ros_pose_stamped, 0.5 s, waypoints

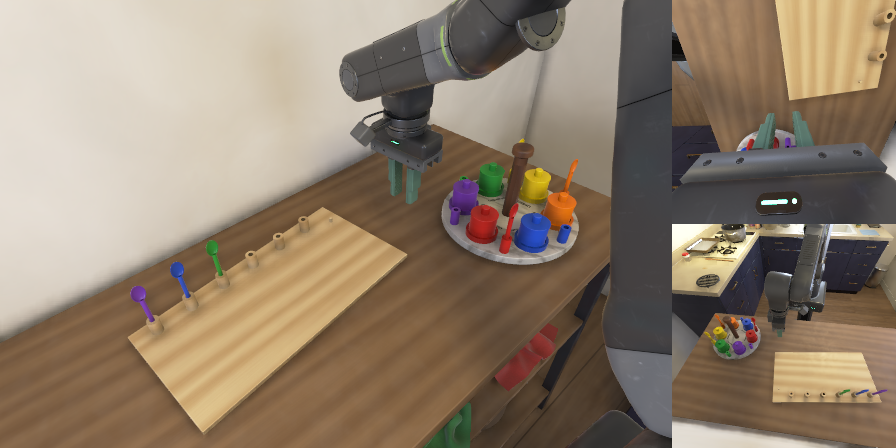R 570 -78 191, 0 -1 -100, 98 18 0, 24. Base. Camera 99 313 631, 68 -36 -64, -52 -85 -7
pose: {position: {x: 0.5696, y: -0.0779, z: 0.1906}, orientation: {x: 0.639, y: 0.769, z: -0.004, w: 0.002}}
gripper: {position: 0.0242}
base: {forward: 0.0000, left: 0.0000, turn_left: 0.000}

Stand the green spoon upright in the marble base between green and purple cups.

pose: {position: {x: 0.6568, y: 0.0969, z: 0.1901}, orientation: {x: 0.627, y: 0.779, z: -0.003, w: 0.001}}
base: {forward: -0.0001, left: 0.0001, turn_left: 0.000}
